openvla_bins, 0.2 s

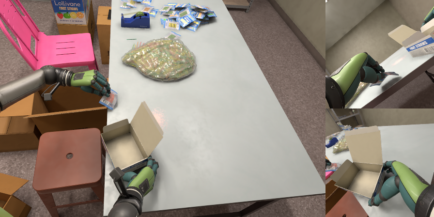R -100 190 715, -48 -13 87, 85 -29 43, 96, tips 16 -14 122, 21 110 121, 4 110 123, -12 106 122, -29 104 102. L -226 -59 867, 67 47 57, -74 35 57, 0, tips 15 -37 126, 22 -51 126, 3 -49 127, -13 -47 122, -27 -49 109. Camera 735, 12 -60 -79

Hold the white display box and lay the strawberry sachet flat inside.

128 128 128 128 128 128 252 128 128 128 128 128 128 128 128 128 128 128 128 128 128 128 135 128 103 133 137 155 0 128 128 128 128 128 128 128 129 128 128 128 128 128 128 128
